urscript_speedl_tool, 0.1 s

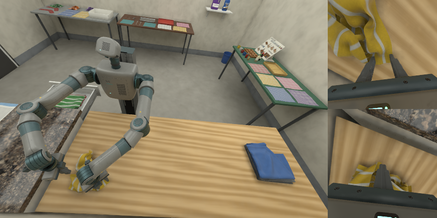R -512 900 169, 1 100 0, -17 0 99, 0. L -295 938 116, 0 100 -1, 74 0 67, 49. Base. Camera 1752, 8 77 63, 99 -11 0

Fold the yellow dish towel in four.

speedl(in_tool([-0.002, 0.003, 0.000, 0.00, 0.00, 0.00]), a=5) # right
rq_move(255) # right
speedl(in_tool([0.002, 0.003, 0.003, 0.00, 0.00, 0.00]), a=5) # left
rq_move(157) # left
set_base([0.000, 0.000, 0.00])
